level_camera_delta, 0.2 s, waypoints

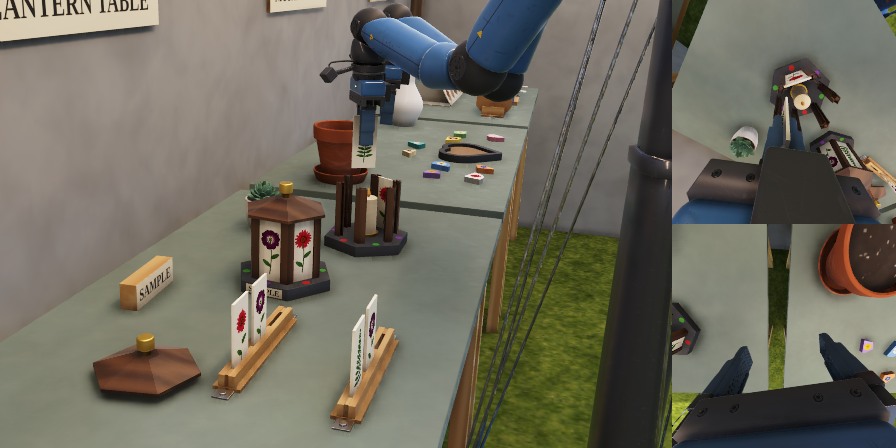R 133 323 1892, -5 100 5, 5 -5 100, 94. L 72 325 1598, 0 100 -1, 24 -1 -97, 7. Base. Camera 538, 1 30 95, 100 -4 0

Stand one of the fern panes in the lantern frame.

R500499499 L500506511501500500493 B500500500
